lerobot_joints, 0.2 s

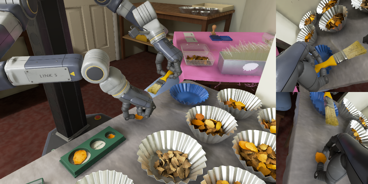R joints 55 62 -90 93 72 -55 -15, 503 -140 9, 0 1 -100, 63 77 0, 13, tips 17 27 106, 17 66 108, 6 45 64, -10 42 57, -22 42 52. L joints 18 56 -68 98 24 -94 56, 517 31 88, 0 0 -100, -100 4 0, 4, tips 18 -33 107, 18 -58 108, 6 -45 62, -10 -43 56, -22 -42 51. Torso joints 422. Base. Camera 787 -550 405, -49 71 -51, 83 56 -2
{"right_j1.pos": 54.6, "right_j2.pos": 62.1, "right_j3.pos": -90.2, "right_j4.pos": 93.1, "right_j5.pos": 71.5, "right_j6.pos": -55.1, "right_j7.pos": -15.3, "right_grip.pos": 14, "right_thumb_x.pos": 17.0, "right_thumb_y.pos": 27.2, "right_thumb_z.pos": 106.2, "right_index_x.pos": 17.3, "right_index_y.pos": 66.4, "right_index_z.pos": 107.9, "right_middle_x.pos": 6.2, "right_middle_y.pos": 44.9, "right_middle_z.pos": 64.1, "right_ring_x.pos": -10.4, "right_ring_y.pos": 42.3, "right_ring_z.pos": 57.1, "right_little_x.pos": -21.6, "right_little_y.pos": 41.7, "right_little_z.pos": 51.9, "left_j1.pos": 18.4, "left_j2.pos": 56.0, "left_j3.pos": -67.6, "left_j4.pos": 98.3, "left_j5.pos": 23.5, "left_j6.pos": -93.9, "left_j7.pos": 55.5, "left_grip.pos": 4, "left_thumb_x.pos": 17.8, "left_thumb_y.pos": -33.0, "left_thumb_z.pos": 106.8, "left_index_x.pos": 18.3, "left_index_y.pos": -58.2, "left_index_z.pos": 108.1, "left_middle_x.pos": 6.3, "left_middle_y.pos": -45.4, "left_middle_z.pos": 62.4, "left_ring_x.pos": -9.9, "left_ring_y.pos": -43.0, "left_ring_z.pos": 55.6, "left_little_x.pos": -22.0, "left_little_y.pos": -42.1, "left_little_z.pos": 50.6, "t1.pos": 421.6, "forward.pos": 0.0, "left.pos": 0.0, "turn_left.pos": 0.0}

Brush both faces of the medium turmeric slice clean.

{"right_j1.pos": 54.1, "right_j2.pos": 62.0, "right_j3.pos": -88.0, "right_j4.pos": 91.0, "right_j5.pos": 75.7, "right_j6.pos": -56.4, "right_j7.pos": -15.8, "right_grip.pos": 0, "right_thumb_x.pos": 17.0, "right_thumb_y.pos": 30.3, "right_thumb_z.pos": 105.0, "right_index_x.pos": 17.7, "right_index_y.pos": 61.5, "right_index_z.pos": 105.9, "right_middle_x.pos": 6.2, "right_middle_y.pos": 44.9, "right_middle_z.pos": 64.0, "right_ring_x.pos": -10.2, "right_ring_y.pos": 42.1, "right_ring_z.pos": 57.1, "right_little_x.pos": -21.2, "right_little_y.pos": 41.6, "right_little_z.pos": 51.9, "left_j1.pos": 18.4, "left_j2.pos": 56.0, "left_j3.pos": -67.6, "left_j4.pos": 98.3, "left_j5.pos": 23.5, "left_j6.pos": -93.9, "left_j7.pos": 55.5, "left_grip.pos": 0, "left_thumb_x.pos": 18.6, "left_thumb_y.pos": -39.8, "left_thumb_z.pos": 104.1, "left_index_x.pos": 19.4, "left_index_y.pos": -50.8, "left_index_z.pos": 104.4, "left_middle_x.pos": 6.4, "left_middle_y.pos": -44.6, "left_middle_z.pos": 63.1, "left_ring_x.pos": -10.1, "left_ring_y.pos": -43.3, "left_ring_z.pos": 55.5, "left_little_x.pos": -21.3, "left_little_y.pos": -41.2, "left_little_z.pos": 51.2, "t1.pos": 421.5, "forward.pos": 0.0, "left.pos": 0.0, "turn_left.pos": 0.0}
